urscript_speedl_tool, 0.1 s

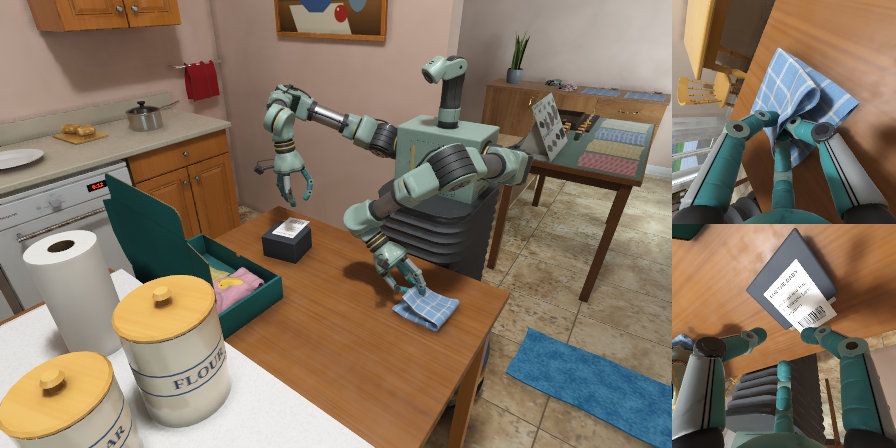R -132 530 1088, 14 98 -11, 14 9 99, 45, tips 0 -31 146, 26 15 147, -26 16 146. L 201 668 806, 61 64 -47, -78 39 -49, 0, tips 0 4 147, 10 -8 148, -4 -4 148. Base. Camera 710, -1 50 87, 100 1 0

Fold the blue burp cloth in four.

speedl(in_tool([0.000, 0.000, 0.000, 0.00, 0.00, 0.00]), a=5) # right
rq_move(175) # right
set_thumb([0.000, 0.000, 0.000]) # right
set_index([0.000, 0.000, 0.000]) # right
set_middle([0.000, 0.000, 0.000]) # right
speedl(in_tool([-0.017, 0.003, -0.021, 0.06, 0.09, 0.00]), a=5) # left
rq_move(165) # left
set_thumb([0.000, 0.000, 0.000]) # left
set_index([0.000, 0.000, 0.000]) # left
set_middle([0.000, 0.000, 0.000]) # left
set_base([0.000, 0.000, 0.00])
